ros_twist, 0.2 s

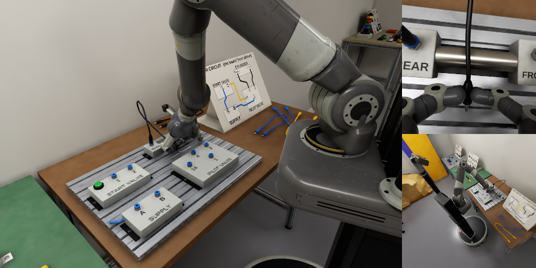R 569 -140 37, 38 -18 -91, -31 -95 6, 5, tips 0 -17 158, 30 117 163, 0 12 160, -30 113 166. Base. Camera 137 617 590, 34 -80 -50, -92 -39 -1

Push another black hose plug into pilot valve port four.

twist: {linear: {x: -0.006, y: 0.004, z: 0.022}, angular: {x: 0.00, y: 0.00, z: 0.00}}
gripper: {position: 0.000}
thumb: {thumb_x: 0.000, thumb_y: 0.000, thumb_z: 0.000}
index: {index_x: 0.000, index_y: -0.006, index_z: 0.004}
middle: {middle_x: 0.000, middle_y: 0.000, middle_z: 0.000}
ring: {ring_x: 0.000, ring_y: -0.024, ring_z: 0.012}
cmd_vel: {linear: {x: 0.000, y: 0.000}, angular: {z: 0.00}}
